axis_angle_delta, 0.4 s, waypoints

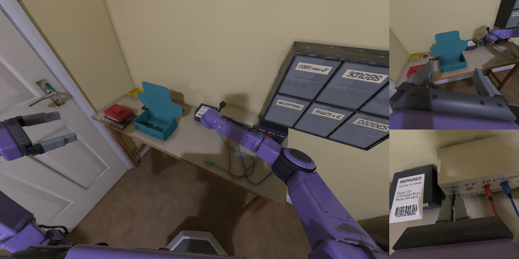R 716 -100 848, 68 -29 -67, -39 -92 0, 10. L 387 432 1097, 81 -49 -32, -58 -77 -28, 94. Base. Camera 128 6 1386, 69 4 -73, 6 -100 0

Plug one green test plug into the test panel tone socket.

right position: 0.7 -0.3 0.0; rotation: -0.21 -0.93 0.31 0.3; gripper: 0.0
left position: 0.1 0.0 0.0; rotation: 0.27 0.96 -0.10 0.1
